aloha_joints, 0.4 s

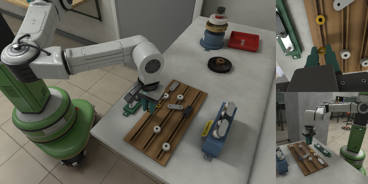R joints 89 83 -95 111 81 -88 -39, 716 -339 62, 0 -1 -100, 87 -49 1, 19. Torso joints 402. Base. Camera 728 -751 593, -8 68 -73, 100 7 -5
[1.558, 1.441, -1.653, 1.934, 1.413, -1.538, -0.672, 0.20, 0.402, 0.000, 0.000, 0.000]

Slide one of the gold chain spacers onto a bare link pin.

[1.711, 1.459, -1.674, 2.210, 1.415, -1.554, -0.550, 0.00, 0.401, 0.000, 0.000, 0.000]
